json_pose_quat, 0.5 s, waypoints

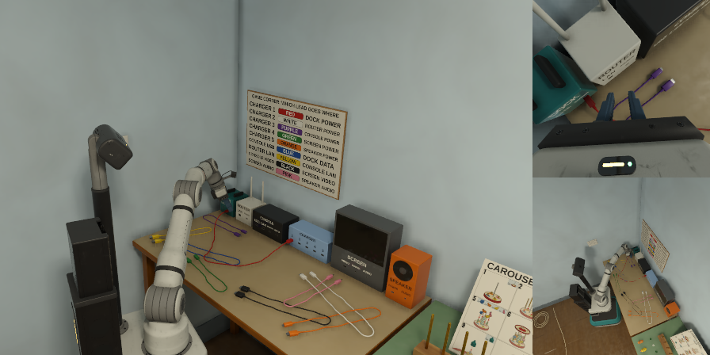R 538 541 86, 41 -13 -90, -32 -95 0, 25. Base. Camera -265 -1194 970, 46 81 -36, 87 -49 3
{"arm": {"position": [0.538, 0.541, 0.086], "rotation": [0.034, 0.962, -0.157, 0.219], "gripper": 0.025}, "base": [0.000, 0.000, 0.000]}

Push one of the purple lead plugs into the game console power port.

{"arm": {"position": [0.551, 0.475, 0.084], "rotation": [0.064, 0.858, -0.461, 0.217]}}
